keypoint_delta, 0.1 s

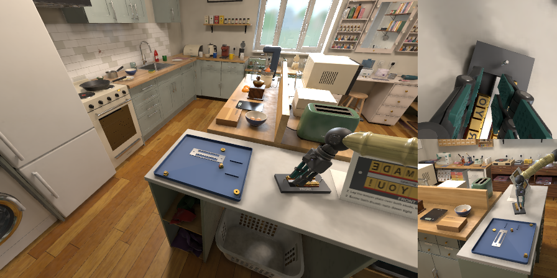R 397 565 480, -35 94 0, 0 0 100, 24. Base. Camera 1507, 0 59 81, 100 0 0

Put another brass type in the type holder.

R494479501502501499499501499 B500500500
